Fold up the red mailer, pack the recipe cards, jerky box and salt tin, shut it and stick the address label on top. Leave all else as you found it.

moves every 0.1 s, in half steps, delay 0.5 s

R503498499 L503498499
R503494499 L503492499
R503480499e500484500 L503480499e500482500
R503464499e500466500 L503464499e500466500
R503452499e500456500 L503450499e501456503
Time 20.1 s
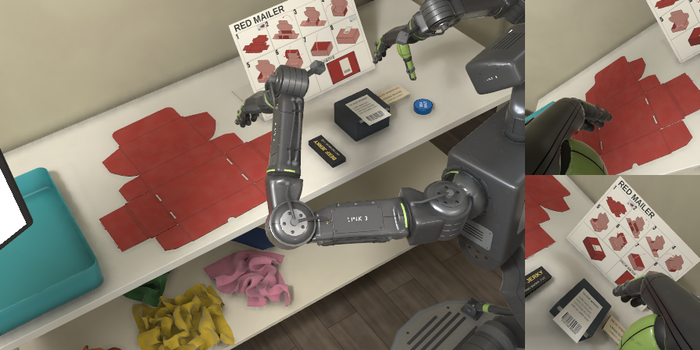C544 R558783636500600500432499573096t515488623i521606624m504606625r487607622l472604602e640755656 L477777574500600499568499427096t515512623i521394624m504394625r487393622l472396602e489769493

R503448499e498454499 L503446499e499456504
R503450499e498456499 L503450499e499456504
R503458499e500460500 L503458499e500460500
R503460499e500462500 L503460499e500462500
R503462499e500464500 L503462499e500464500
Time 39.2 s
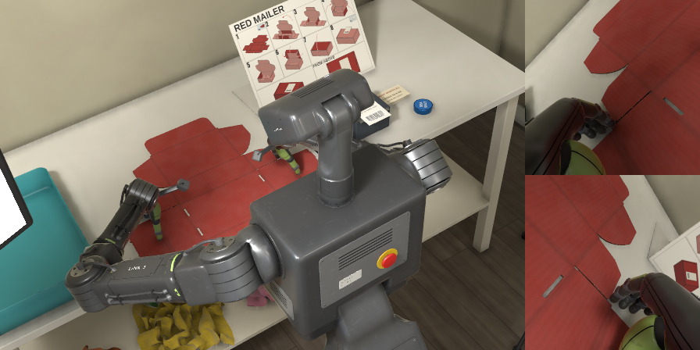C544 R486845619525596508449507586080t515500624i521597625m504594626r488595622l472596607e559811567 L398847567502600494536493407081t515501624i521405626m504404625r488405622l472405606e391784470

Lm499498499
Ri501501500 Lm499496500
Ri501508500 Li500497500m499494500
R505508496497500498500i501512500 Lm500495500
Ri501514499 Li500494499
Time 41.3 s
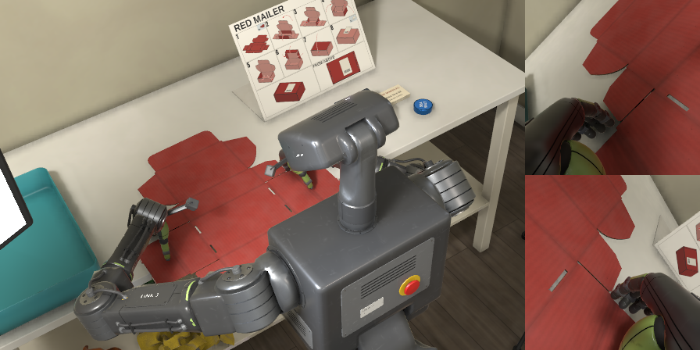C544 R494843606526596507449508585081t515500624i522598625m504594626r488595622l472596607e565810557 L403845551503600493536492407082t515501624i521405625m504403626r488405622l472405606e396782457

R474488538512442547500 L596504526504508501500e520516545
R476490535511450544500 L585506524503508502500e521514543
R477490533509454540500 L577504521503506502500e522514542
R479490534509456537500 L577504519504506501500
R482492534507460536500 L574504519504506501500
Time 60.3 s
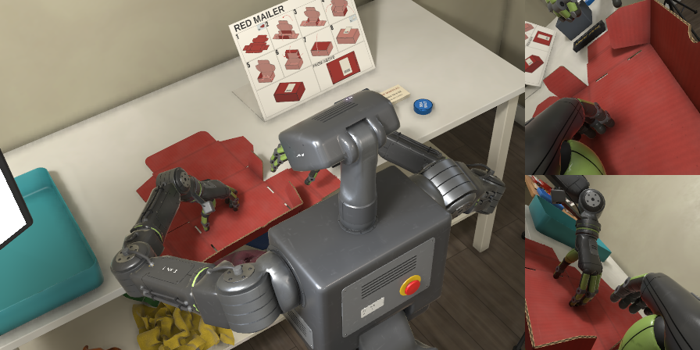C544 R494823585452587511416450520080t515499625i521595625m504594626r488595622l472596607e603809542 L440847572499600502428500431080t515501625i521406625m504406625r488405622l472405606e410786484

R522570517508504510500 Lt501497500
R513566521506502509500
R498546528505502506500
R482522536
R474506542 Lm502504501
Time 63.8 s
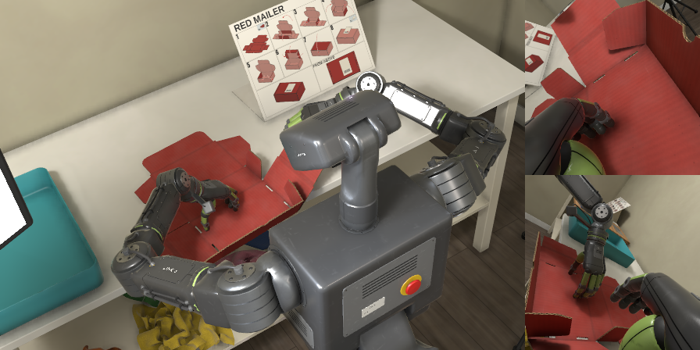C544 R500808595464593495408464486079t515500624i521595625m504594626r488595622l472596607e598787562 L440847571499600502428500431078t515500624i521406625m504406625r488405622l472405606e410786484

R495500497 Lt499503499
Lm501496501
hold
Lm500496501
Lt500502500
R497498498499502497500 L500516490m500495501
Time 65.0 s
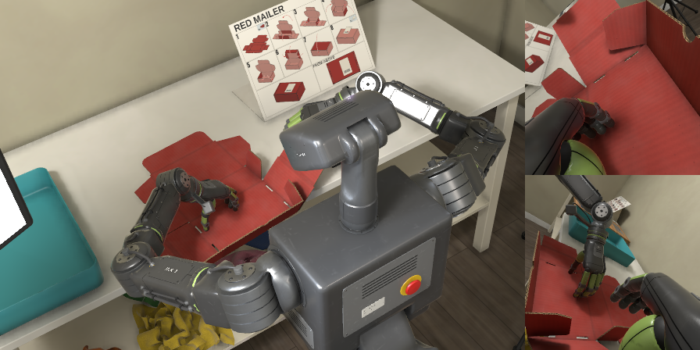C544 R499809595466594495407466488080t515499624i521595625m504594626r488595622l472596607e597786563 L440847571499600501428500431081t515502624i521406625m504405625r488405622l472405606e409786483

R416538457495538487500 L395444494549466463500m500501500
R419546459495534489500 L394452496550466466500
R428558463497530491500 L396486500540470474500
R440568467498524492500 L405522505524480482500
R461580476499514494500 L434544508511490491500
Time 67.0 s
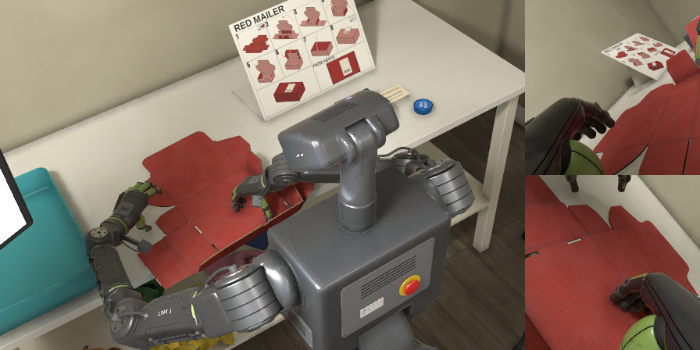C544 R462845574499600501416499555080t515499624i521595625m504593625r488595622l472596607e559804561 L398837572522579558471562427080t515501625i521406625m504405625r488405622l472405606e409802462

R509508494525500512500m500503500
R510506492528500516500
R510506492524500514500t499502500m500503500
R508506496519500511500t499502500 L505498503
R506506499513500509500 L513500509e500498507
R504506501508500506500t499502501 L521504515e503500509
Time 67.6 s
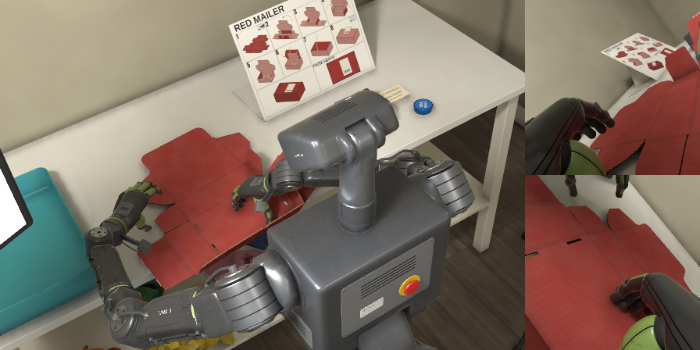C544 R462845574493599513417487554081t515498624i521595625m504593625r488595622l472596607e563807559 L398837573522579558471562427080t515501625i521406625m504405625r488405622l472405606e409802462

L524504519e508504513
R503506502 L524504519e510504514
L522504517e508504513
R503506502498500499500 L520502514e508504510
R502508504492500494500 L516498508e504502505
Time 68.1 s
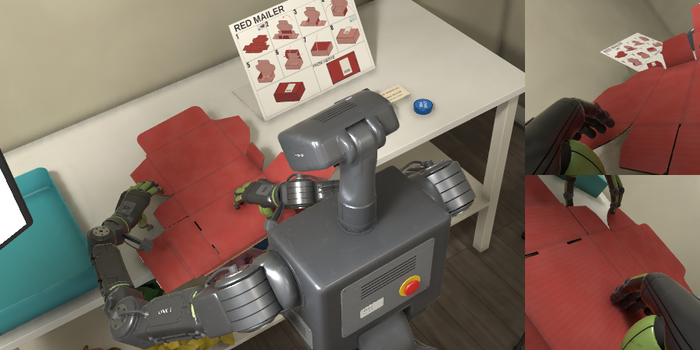C544 R463845573483595527419471551081t515499624i521595625m504595625r488595622l472596607e567811555 L400838574522579558471562427080t515501625i521406625m504405625r488405622l472405606e409802463

R500508507487500491500m500501501 L509492504t501499500e499498502
R499510509480500486500 L509490504
R500512510476500486500m500501501 L511490502t503497501
R502514508476500486500t500503500 L511492502t503497501
R503514507477500487500 L509492501
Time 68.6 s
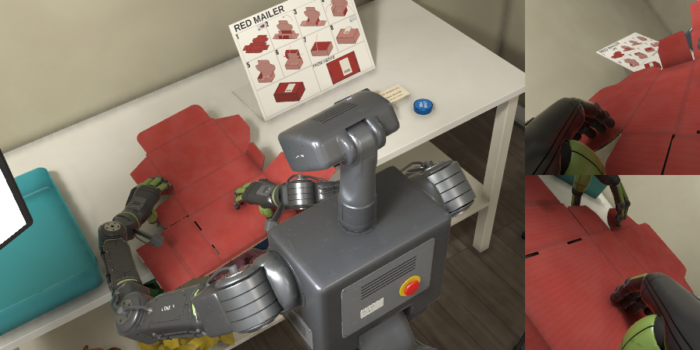C544 R462845573484596525418473551080t515499625i521595625m504595625r488595622l472596607e567811556 L404839578522579558471562427082t513503624i521406625m504405625r488405622l472405606e411803466

R504514505483500489500t500504500 L508492503t503498500
R505514503487500491500t500504500e487488508 L506492502t502498500
R503512502488502489500
R504512501490502486500t500501500 L508488503
R504514501490500483500t500498500 L520474514494500501500
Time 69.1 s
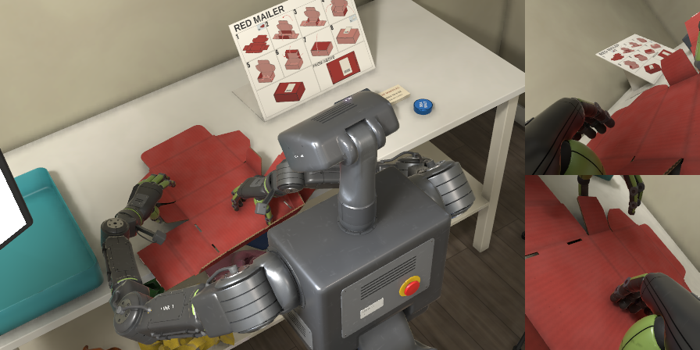C544 R462845574496600506416494555081t515498624i521595625m504594626r488595622l472596607e561806560 L406837579522579558471562427080t515501625i521406625m504405625r488405622l472405606e410803466

R506514499490500483500 L535462526488500504500t501500500
R507516500491500489500 L547464537484500506500
L554476542486500507500t500501500
Rm500504502 L560492543487500505500t500499500e503464548
Ri500500501 L560510543487500505500
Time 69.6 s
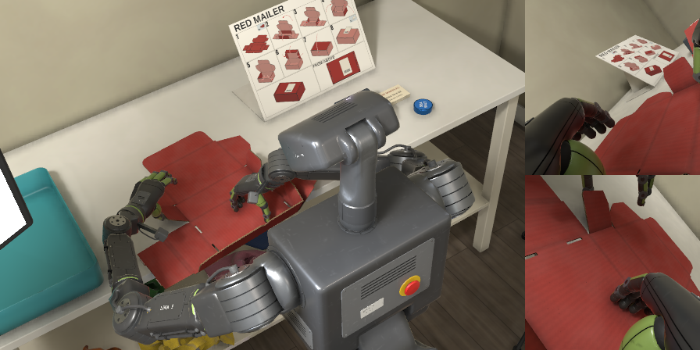C544 R461845575505600498417506555078t515501624i521595625m504593624r488595622l472596607e556802562 L408834581522579557471561426079t516500625i521406625m504405625r488405622l472405606e409801466

L552530540488500507500
Rm499505502 L544544535489500505500
R509520497i499500500 L529546525
Rm499506502 L517540514496500502500
L508522506t500498501
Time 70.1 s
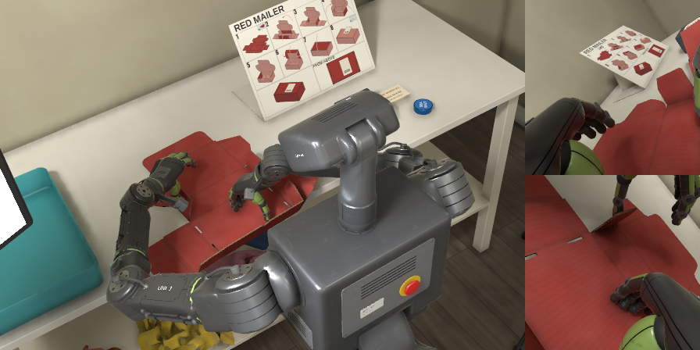C544 R461844575507600496416508554079t515500624i521594625m504593625r488595622l472596607e554802562 L422831591518587545468549419081t515502624i521406625m504405625r488405622l472405606e409791477

L501502498
L492476490
L480446484503496499500
Rm500506501 L463428472506490499500e444460457
Rm500507501 L458430466507486497500t500501500
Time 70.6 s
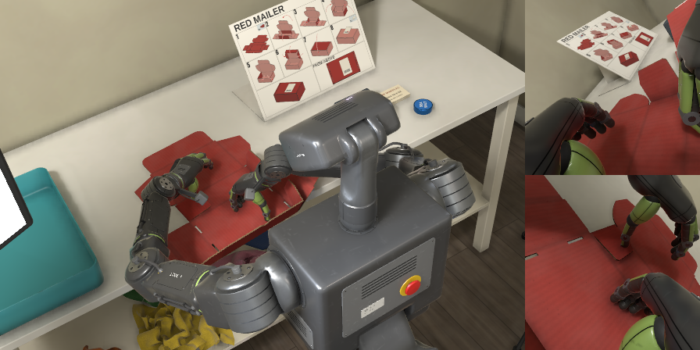C544 R461844574507600496416508554079t515500624i520594626m504594625r488595622l472596607e554802562 L429840597515591540467542416080t515501624i521406625m504405625r488405622l472405606e416793486

Rm500508501 L460442470507482497500
Ri501500499 L472460481507484497500
L487482491504492498500
Ri501500500
L502498501
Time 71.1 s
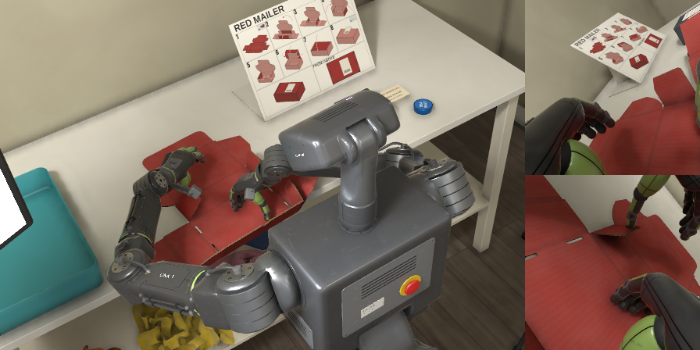C544 R461844575507600496416508554079t515500624i520594626m504593625r488595622l472596607e555802562 L422827592513589543472545415079t515499625i521406625m504405625r488405622l472405606e406785477

Rm499508502
hold
hold
Rm499509502 L500500500
hold
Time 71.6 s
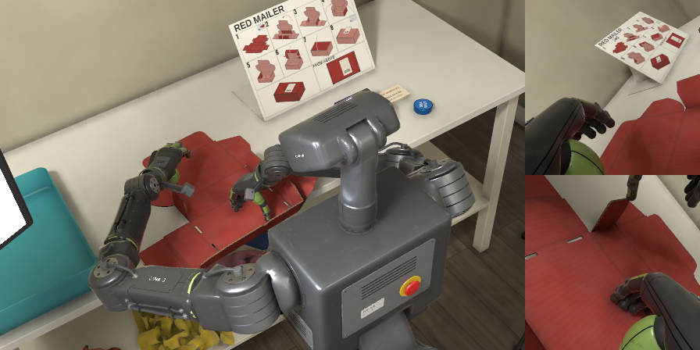C544 R461844575507600496417508555079t515500624i521595625m504593625r488595622l472596607e555802562 L418822589511588546479548415079t515500625i521406625m504405625r488405622l472405606e402782473

hold
hold
Rm500510501
Le506518499
L503500499e514536497
Le518542498
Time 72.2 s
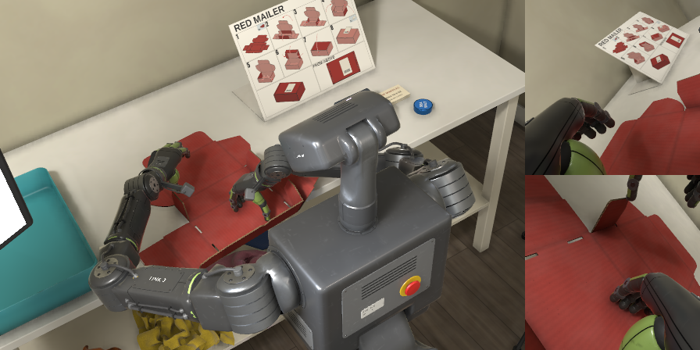C544 R461844575507600496416508554079t515500624i521594625m504593625r488595622l472596607e554802562 L418822589511588546479548415079t515500625i521406625m504405625r488405622l472405606e402782473

Rm499510501 Le520542499
Le523544501
Rm499511501 L500500500e527544504
Le528542505
Le532540507
L500500500498498499500e535538509
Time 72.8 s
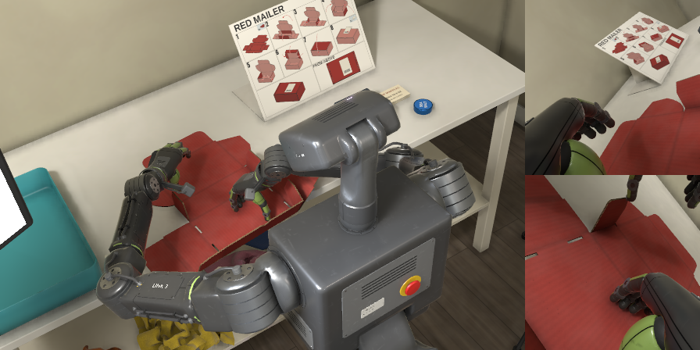C544 R461844575507600496417508555079t515500624i521594625m504594625r488595622l472596607e555802562 L418822589511588546479548415079t515500625i521406625m504405625r488405622l472405606e405790472

Le537536510
L502500501500500500500e538534511
Le526522508
L500500500
Rm499511501
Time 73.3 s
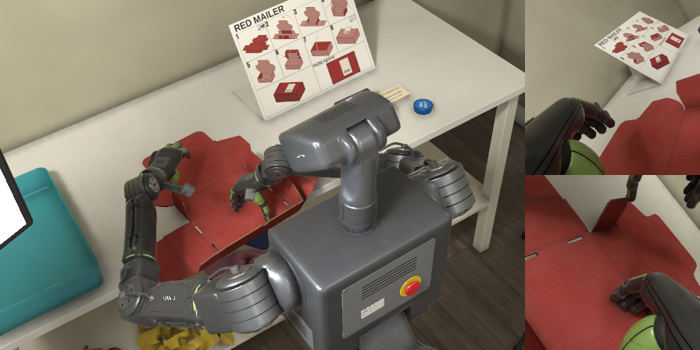C544 R461844575507600496417508554079t515500624i521594625m504594625r488595622l472596607e555802562 L418822589511588546480547414079t515500625i521406625m504405625r488405622l472405606e413801474

hold
hold
R508498503495492494500m500512500 L512498475500504500500
R507480507495480494500 L524498446499506502500
R504482519497456498500 L532498420497510501500
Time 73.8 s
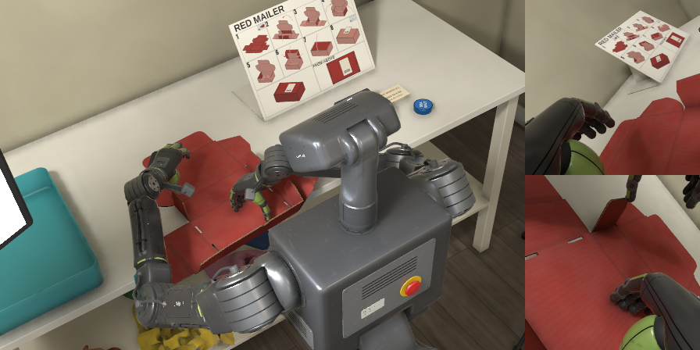C544 R461844574507600496416508554079t515500624i521594625m504594625r488595622l472596607e555802562 L418822589511588546479548414079t515500625i521406625m504405625r488405622l472405606e419806476

R502488526499432504500m500494500 L540496406497512501500
R503498531500422507500m500490500 L544496399497512501500
R502500533499420509500m500491500 L545496398497514501500
R501502530499426509500 L544498399497514501500
R502504528500434510500m500498500 L544500399496514499500
R501508523502448508500 L544500399496514499500
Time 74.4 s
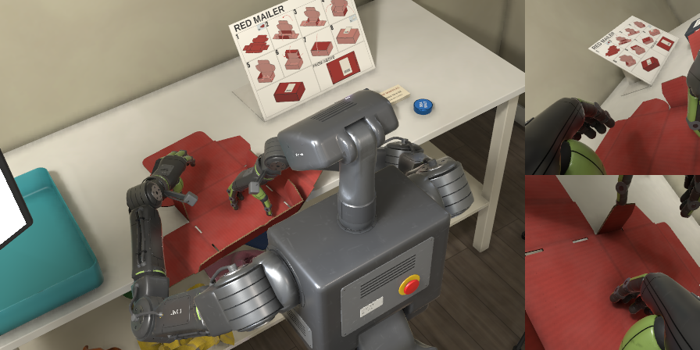C544 R462842578510599496406510533085t515499624i521594625m504605625r488595622l472596607e556797565 L423822577513589544475546415079t515500625i521406625m504405625r488405622l472405606e416811462

R501514513502464504500 L544500399497514501500
R501520506502480501500 L544510404497514501500
R503522502 L537526414497512501500
R507522500 L515556460497508501500
L492576509
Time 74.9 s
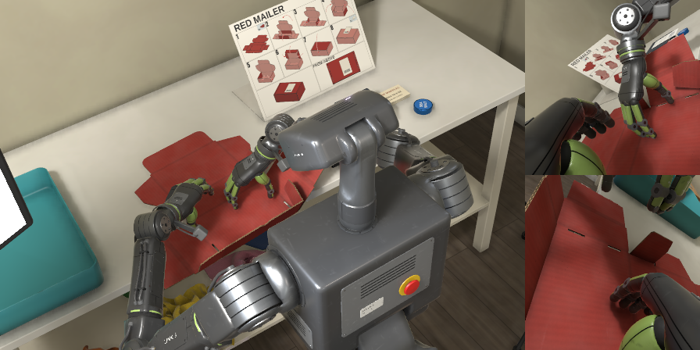C544 R462843586503600500406503467080t515499624i521594625m504595625r488595622l472596607e549793567 L436822550517590540464544418079t515500625i521406625m504405625r488405622l472405606e412811438

Rm500502501 L477544537498506499500
L475498548498510499500
Ri499500500m500502502 L479478556497516498500
R506520499 L489476563496520495500t500501499
Rm500503502 L504484568494522491500
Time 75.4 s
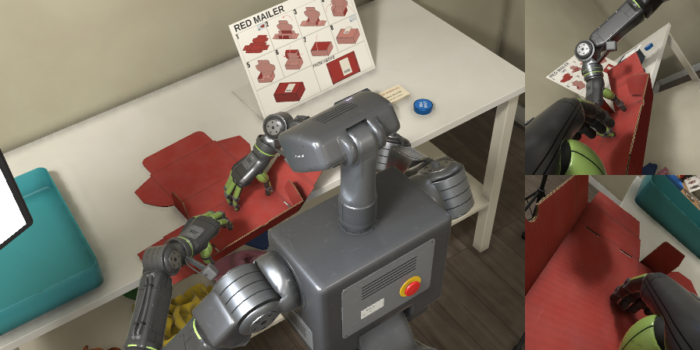C544 R461845587499600501411500455079t515499624i521595625m504593624r488595622l472596607e547794566 L444831531520591537456542421079t515500625i521406625m504405625r488405622l472405606e414810424

R507520500 L520494570489524488500
L537508564486528485500t499496500
Rm499505502 L549520555483528486500
L562526540480526486500t499496501
Rt499501500 L566524523481524489500
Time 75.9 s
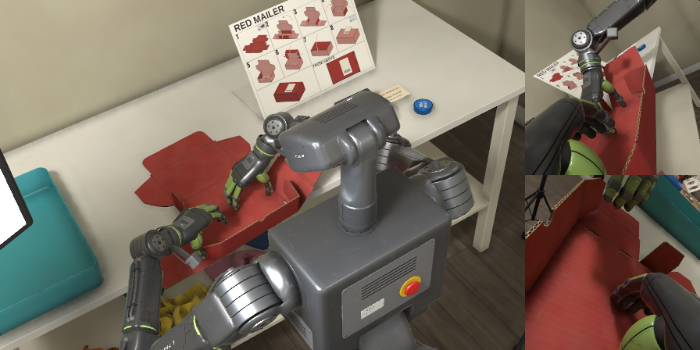C544 R461845587499600501411500455079t515499624i521594625m504592624r488595622l472596607e546794566 L439831545528591531447542426082t516503624i521406625m504405625r488405622l472405606e412811444

Rm498505502 L559522506484520492500t499497501
Rm498506502 L547518495490514493500
Rt498500500 L526510494495508497500t500498500
Rm498506502 L505500496498500499500t501498500
L478486504506492502500t502499500
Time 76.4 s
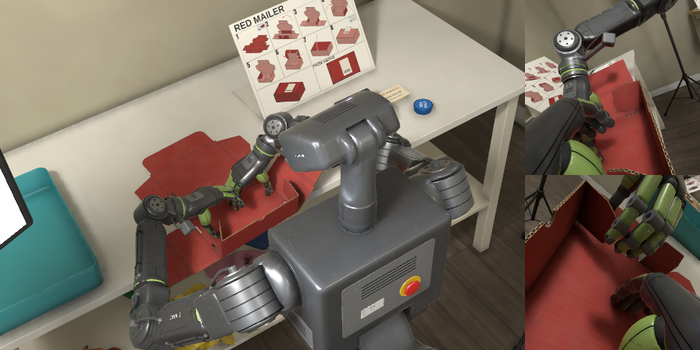C544 R461845587499600501411499455079t516499624i521595625m505593625r488595622l472596607e547794566 L451835559545589508435539435081t514501624i521406625m504405625r488405622l472405606e419810470

L456474508513482506500
Rm498506502 L439462497522466510500t502501500
L430456479530450516500
L434452462529442517500t500502500
Rm497507502 L447450454524442514500
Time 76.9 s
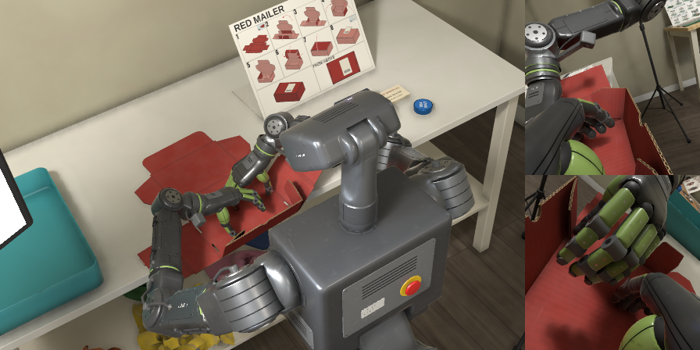C544 R461845587499600501411499455079t515500624i521595625m504594625r488595622l472596607e547794566 L459837558549587499431537438078t514499625i521406625m504405625r488405622l472405606e421810473

L465460459519454508500
Rt501500500 L480470469513466506500
L489484485505482503500
Rm498508501
L499502502
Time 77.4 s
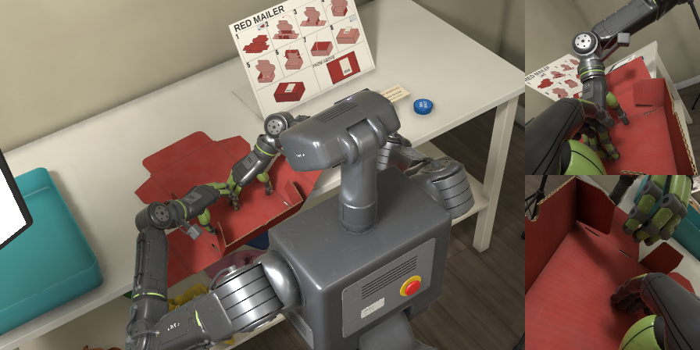C544 R461845587499600501411499455079t514499624i521595625m504593625r488595622l472596607e547794566 L442826555530589534454545423079t515500625i521406625m504405625r488405622l472405606e413812446

L502502501500500500500
L500500500
Rm498508501 L498500496500496500500
L485508475500480500500
L473518450500460500500e538528429
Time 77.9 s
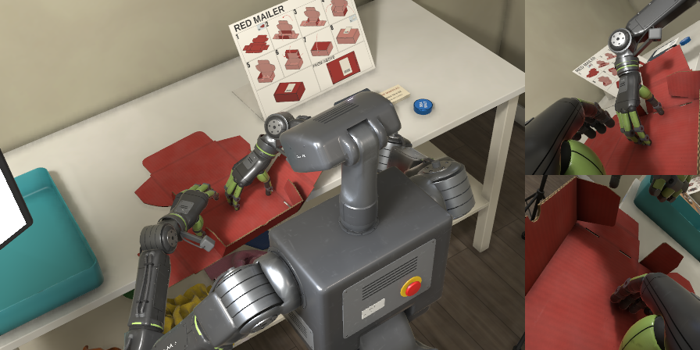C544 R461845587498600501411499455079t515500624i521595625m504594626r488595622l472596607e547794566 L438821550518587546469550419080t515501625i521406625m504405625r488405622l472405606e413812438

L464526425500440500500e579550406
Rt500499500m498509501 L458532413500430500500e617560403
L455542416503436499500
L458556430506450502500
L465568452508470503500
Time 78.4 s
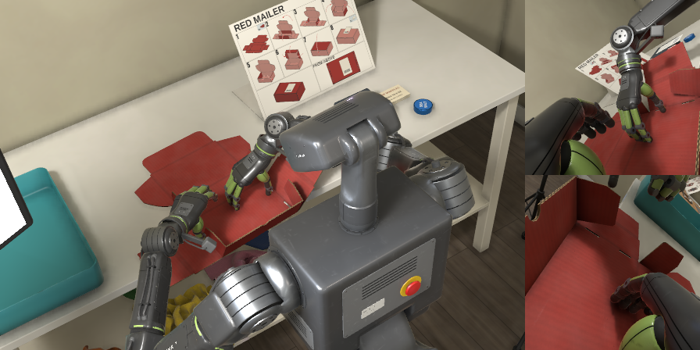C544 R461845588499600500411499455079t515500624i521595625m504594625r488595622l472596607e547794566 L435822546513587548478550416080t515501625i521406625m504405625r488405622l472405606e417815430

Rt500501500m498508501 L471574471509486504500
L476572486511494505500
L475564498511498505500
L473544515508500503500
L469522532
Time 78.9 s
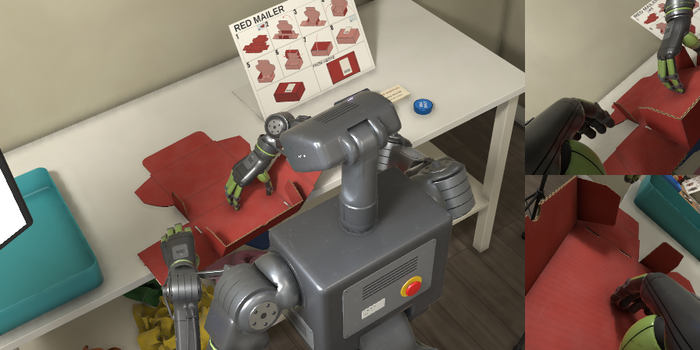C544 R461845587498600501411499455080t515499624i521595625m504595625r488595622l472596607e547794566 L425833526487585552522553418080t515501625i521406625m504405625r488405622l472405606e446825408

L466508542
L469494542500502500500
L480464533500504500500
L493434522500510500500
L506416519498518499500
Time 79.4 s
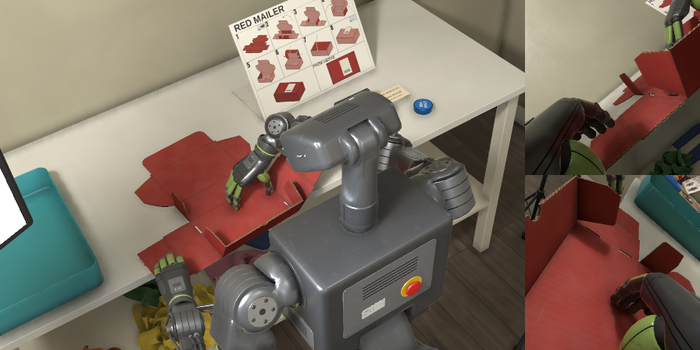C544 R461845587499600501411499455080t515499624i521595625m504595625r488595622l472596607e547794566 L417848525482579558523561424080t515501625i521406625m504405625r488405622l472405606e448825407

L516412523498528499500
L527414531496536499500
Rm500507501 L538420536494542498500t500498500
Rt499499500 L550430541491544499500
Rm501506501 L556438545490542500500t500497500e427434571
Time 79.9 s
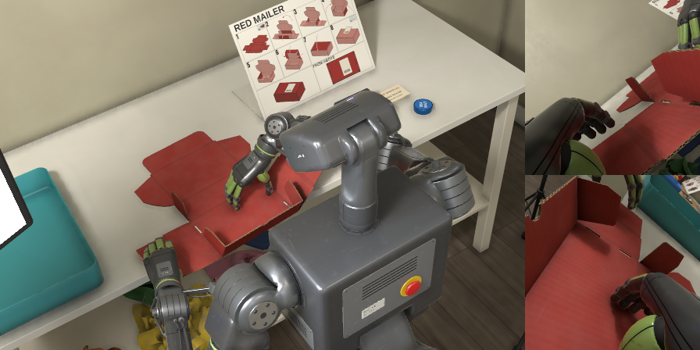C544 R461845588499600501411499455080t515500624i521595625m503595625r488595622l472596607e547794566 L412840534485579559519561423081t515502624i521406625m504405625r488405622l472405606e433821413

Rm502506501 L566446549492540502500
Rm502505502 L573458552492536502500t499497501
L579470554492532502500
L579482551493528503500t500497501
L567492543496522502500t501496500
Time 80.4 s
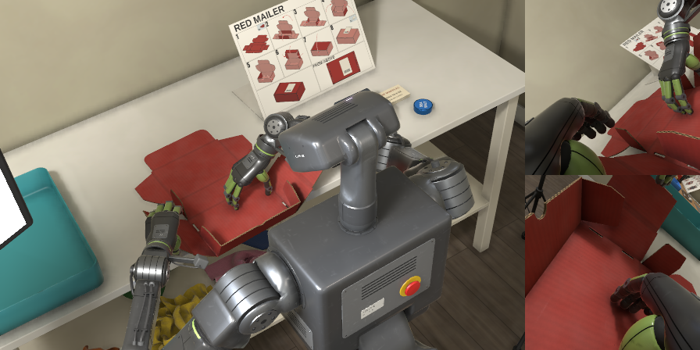C544 R461845588499600501411499455080t515500624i521595625m502596625r488595622l472596607e547794566 L423820543506583555491556417082t515502624i521406625m504405625r488405622l472405606e406800424

Rm502504501 L547498530497514501500
L504496501497506501500
L463492472494502501500
Rm502503501 L433492449493502503500
L420496440492502504500
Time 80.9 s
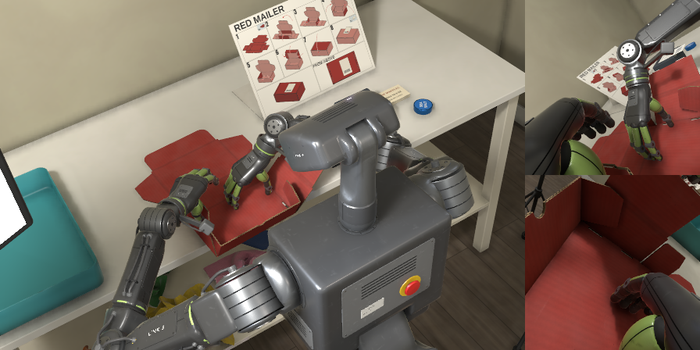C544 R461845588498600501410499456081t515499624i521595625m504596625r488595622l472596607e547794566 L442812556520587545465549420080t514501625i521406625m504405625r488405622l472405606e404800448

Rm501502502 L417500441492502504500t501500501
L421504446492502504500t501501500
L439496458489500505500t500502500
Rm502502502 L459488472489500505500
L480488486
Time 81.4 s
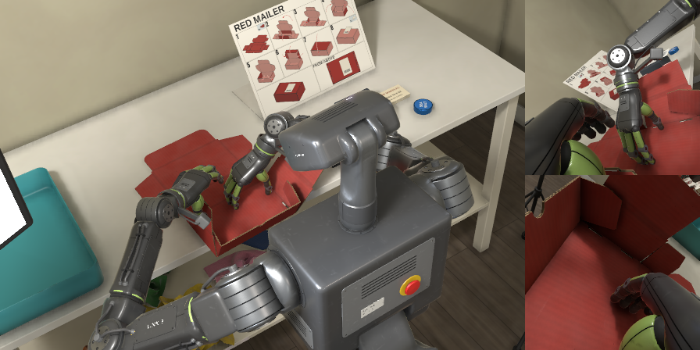C544 R461845588499600501410499456081t515499624i521595625m504596625r488595622l472596607e547794566 L436811551520590539460544420078t515499624i521406625m504405625r488405622l472405606e400794441

Rm502502501
Rm502501501 L501498498
Rt500501500
L501498506499502502500t500495500i500508501m500506500r500506500l500512503
L500502529502512511500t500489500i500514501m500512500r500512500l500518503
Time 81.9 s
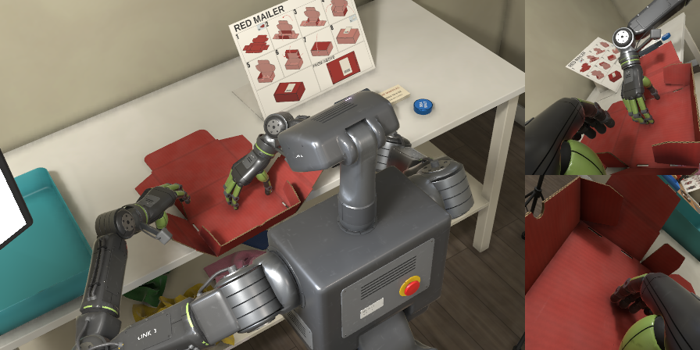C544 R460845588498600501410499456081t515499624i521595625m504595625r488595622l472596607e547794566 L419810539517593532457536417080t515500625i521406625m504405625r488405622l472405606e397788432

Rt501501500 L498504557504524522500t500489500i500513500m500512500r500512500l500510502
Rm502500502 L494504583505536532500t500490500i500510500m500512500r500512500l500505500
L494506598507544539500t500490500m500505500r500505500l500503500
L496508601507548539500t500492500i500505500m500505500r500505500
L497510597507544539500t500493500i500506500m500506500r500505500l500505500
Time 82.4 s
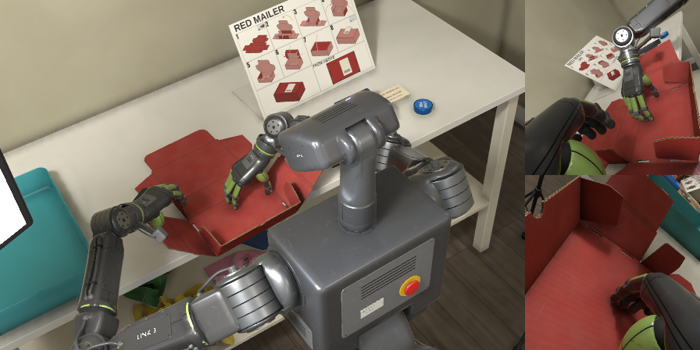C544 R460845588499600501410499456081t515499624i521595625m504595625r488595622l472596607e547794566 L418810541515594532453535419068t515496625i521414626m504411626r488411622l472416609e397789435

L496518577506534531500i500506500r500505500l500505500
L495530557505524521500t500496500m500506500r500505500
L495540540504512512500t500496499i500503499m500502499
Rt500501501 L498546528501504506500t501486497i500508498m500504499r500506500l501505500
Rm501499502 L498550521501502503500t500496500i500504500m500505500
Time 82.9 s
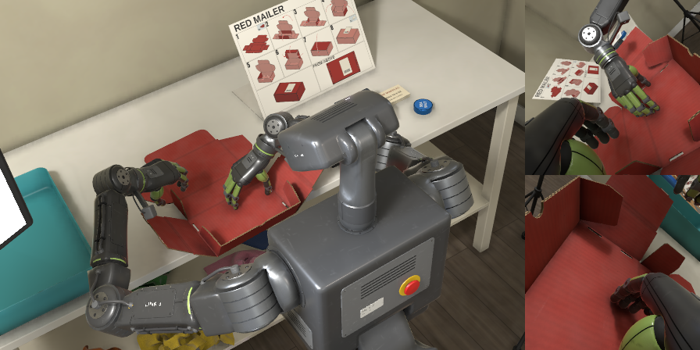C544 R460845588498600501410499456081t515499624i521595625m504595625r488595622l472596607e547794566 L415813566497594534417517446041t515481625i521426626m504424626r488424622l472423609e402788468

L499550516t500499501
Rt500501500m501499501 L500546510t500492498i500504499m500503499l500501500
Rt500504500i500497500m500499500 L502542504t500501500i500501500m499500500
Rt500511501i500493501m500497500 L502538501i500499500
Rt501520500i500490501m500494500 L501534498t499501502i500502501m500503501r500505500l500505500
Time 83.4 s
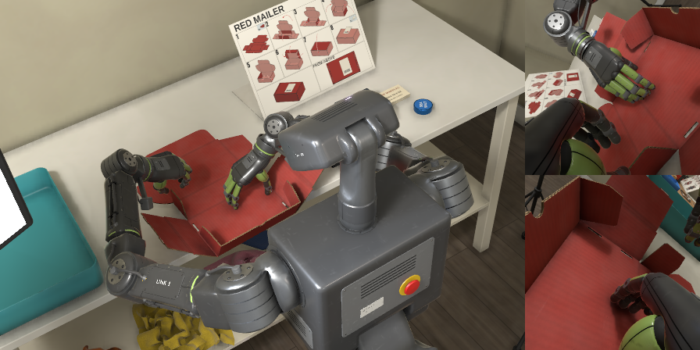C544 R460845588498600501410499456080t515499625i520595625m504595625r488595622l472596607e547794566 L414824578492593536410509457022t516470623i521435625m504431625r488432622l473430609e409788481

Rt501515501i500493501 L499520497m500505501
Rt501510500i501495500m501496500 Lt500496500i500504500m500505500r500505500l500505500
Rt501504500i501498500 Lt500494500i500505500m500506500r500505500l500506500
Rt501501500i501499500m501500501 Lt500494500i500505500m500506500r500505500l500505500
Rt500499500i501500500 Li500505500m500506500r500505500l500506500
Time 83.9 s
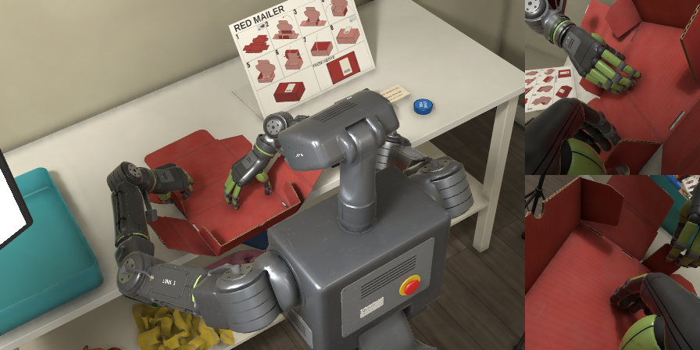C544 R460845588499600501410500455076t515502625i520592626m503595625r488595622l472596607e547793566 L414836579491593537410508458022t515472624i521435625m504434625r488434622l473433609e413792483

Rt500498500 Lt500495500i500505500m500506500r500505500l500506500
Rt500497500i501501500m500501501 Lt500495500i500505500m500506500r500505500l500506500
Rt500496500 Lt500494500i500505500r500505500
Lt501491497i500505498m500502498r500506500l500504500
R511518495 Lt503474488i499513494m501506496
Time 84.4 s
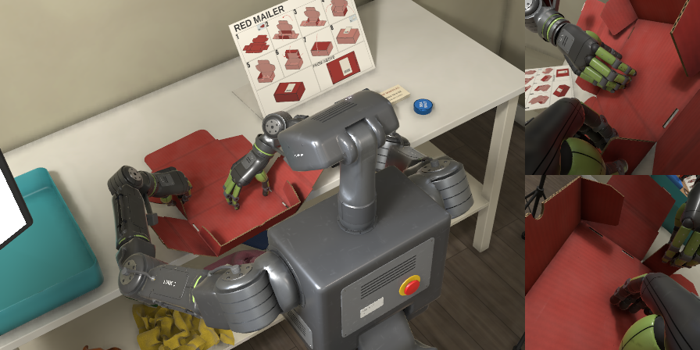C544 R460845588500600501411501455071t515506625i520592625m504593625r488595622l472596607e546793566 L413837579491593537410508457005t515464625i521443625m504443626r488442622l472442609e413792483

R509498494t500496500i500501500 Lt505461476i498521488m501510493
R506476485i500501500 Lt506460474i498523487m501511493r501507497
R492470456499502497500t500497499i500502500m501501500 Lt505460475i498525487m501513493r501508496l500502500
R479478428500506500500i500501500 L502496497t505461476
R477492424500506500500 L502496497
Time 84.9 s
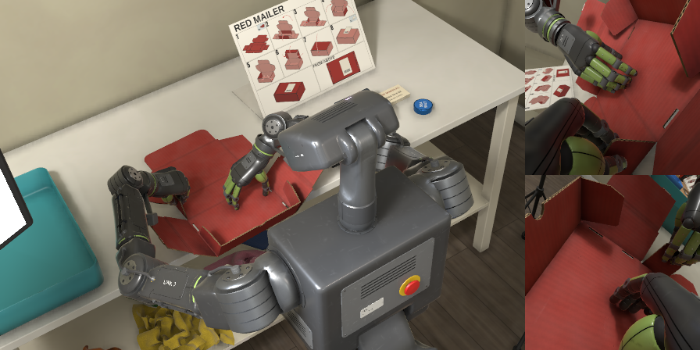C544 R460845588500600501411501455073t515504625i521592625m503593625r488595622l472596607e546793566 L413837579491593537410508457000t515460625i521446626m504448625r487450622l472449610e413792482

R483496443500504500500e499506497 Lm502512494
R493500468
R500498490
hold
hold
